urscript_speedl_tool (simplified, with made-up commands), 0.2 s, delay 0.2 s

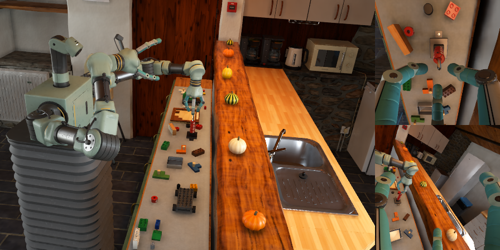R -122 383 1350, 64 7 77, 77 -4 -64, 142, tips 0 -82 147, 71 41 147, -71 41 147. L 82 797 1818, 0 100 -1, 90 1 44, 39, tips 0 28 147, 23 -14 147, -24 -14 147. Base. Camera 960, 3 44 90, 100 -6 0

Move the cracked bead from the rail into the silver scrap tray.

right: speedl(in_tool([0.000, -0.001, 0.002, 0.00, 0.00, 0.00]), a=5)
right: rq_move(0)
right: set_thumb([0.000, 0.000, 0.000])
right: set_index([0.000, 0.000, 0.000])
right: set_middle([0.000, 0.000, 0.000])
left: speedl(in_tool([-0.004, 0.000, 0.113, 0.00, 0.00, 0.00]), a=5)
left: rq_move(185)
left: set_thumb([0.000, 0.000, 0.000])
left: set_index([0.000, 0.000, 0.000])
left: set_middle([0.000, 0.000, 0.000])
set_base([0.000, 0.000, 0.00])
